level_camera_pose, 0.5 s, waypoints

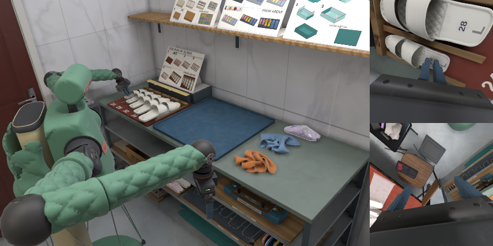R 10 768 797, 0 100 0, -23 0 97, 110. L -537 993 2316, 26 94 24, -69 35 -64, 10. Base. Camera 1043, -4 49 87, 100 8 0
R502692449500600500477500597110 L366748829526594524431535436010 B500500500

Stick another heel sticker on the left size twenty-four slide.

R503692449500600500477500597110 L364751828505600505427507432010
